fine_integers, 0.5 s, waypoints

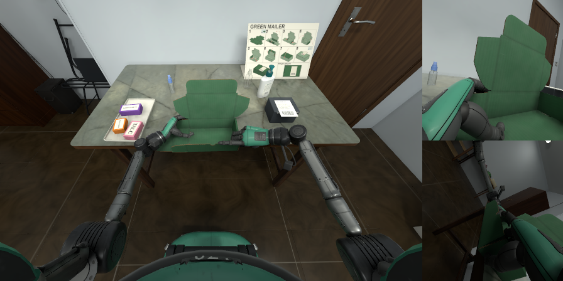R 496 -113 785, 41 40 -82, -12 91 39, 52, tips 16 35 124, 26 143 97, 4 62 125, -13 64 121, -21 37 54. L 593 89 790, 24 -88 -42, -84 3 -54, 50, tips 16 -15 122, 21 -80 125, 4 -80 125, -12 -81 122, -28 -83 109. Base. Head 0 45. Camera 135 0 1282, 61 0 -79, 0 -100 0
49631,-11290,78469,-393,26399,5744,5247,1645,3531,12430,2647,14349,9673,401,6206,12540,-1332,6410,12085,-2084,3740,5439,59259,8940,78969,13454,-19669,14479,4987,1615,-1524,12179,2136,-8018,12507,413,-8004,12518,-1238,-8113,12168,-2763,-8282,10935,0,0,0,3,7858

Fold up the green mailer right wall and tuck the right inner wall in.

49716,-11279,78511,-399,26445,5568,3578,1632,5155,11917,2562,14317,9713,515,4534,11618,-1268,4943,11383,-2053,3674,5509,59203,8632,78177,13441,-19747,14423,6149,306,-422,11987,2125,-8036,12518,408,-7936,12509,-1241,-8039,12166,-2740,-8314,10878,-56,7,1,5,7856
